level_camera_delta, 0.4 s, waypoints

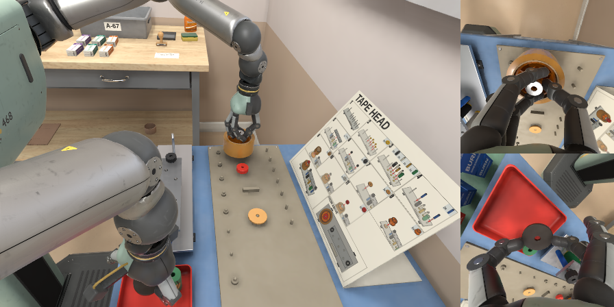R -115 511 247, -13 99 11, -77 -17 62, 41, tips 0 -30 129, 23 80 144, 0 29 131, -23 81 144. L 69 503 721, -5 100 -1, 99 5 12, 20, tips 0 16 145, 23 8 142, 0 -22 147, -23 7 143. Base. Camera 583, 4 63 78, 100 -7 0

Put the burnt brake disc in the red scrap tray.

R497523490500500501485t500504499i500500500m500494498r500500500 L501500500500500500485t500488495i500499500m500521491r500499500 B500500500
